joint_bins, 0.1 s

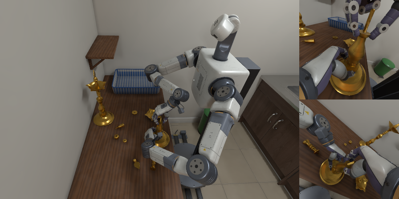R joints 68 0 -95 120 34 -111 110, 345 106 978, -1 2 -100, 100 2 -1, 22, tips 15 27 124, 25 64 125, 6 66 125, -10 43 56, -22 41 51. L joints 45 52 -85 93 -44 49 134, 350 106 851, -63 -44 -64, -50 86 -10, 39, tips 15 -21 124, 24 -77 125, 7 -72 125, -10 -43 56, -22 -42 51. Torso joints 769. Base. Camera 476 770 1721, -6 -76 -64, -100 5 4

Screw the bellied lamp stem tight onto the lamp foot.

143 117 119 116 157 126 171 18 128 128 128 128 128 128 128 128 128 128 128 128 128 128 128 128 128 128 128 128 128 128 63 128 128 128 128 128 128 128 128 128 128 128 128 128 128 128 129 128 128 128
